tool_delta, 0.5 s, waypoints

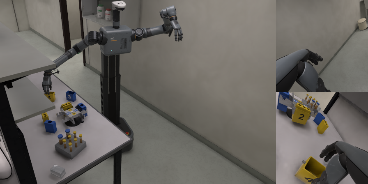R -761 1131 1758, 0 100 -1, -1 -1 -100, 62, tips 17 7 124, 27 86 125, 6 85 125, -13 40 66. L 334 579 1831, 0 100 0, -45 0 90, 96, tips 17 13 122, 29 -106 123, 6 -107 125, -18 -107 121. Base. Camera 1238, 3 53 85, 100 -6 0

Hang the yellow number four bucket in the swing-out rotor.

R500501525500500500480t500512500i499488500m500488500r500500500 L500500500 B500500500
